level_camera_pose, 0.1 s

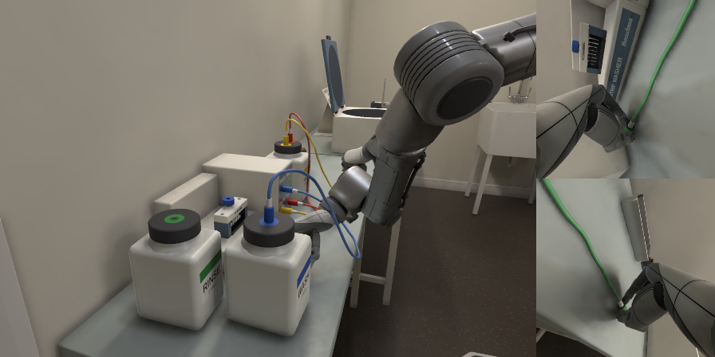R 334 438 1285, 27 76 59, -91 -1 42, 4, tips 16 36 133, 17 63 133, 7 49 67, -11 47 59. L 50 437 625, -20 77 -61, 95 0 -30, 3, tips 16 -36 133, 17 -64 134, 7 -48 67, -11 -47 60. Base. Camera 452, 0 33 94, 100 0 0
R583609571527576559409499542004t500500500i500500500m500500500r500500500 L513609406480577439595500470003t500500500i500500500m500500500r500500500 B500500500

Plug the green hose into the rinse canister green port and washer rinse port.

R583608571527576559409499542000t501515495i502488495r500500501 L513607406480577439595500470000t501483494i503515494
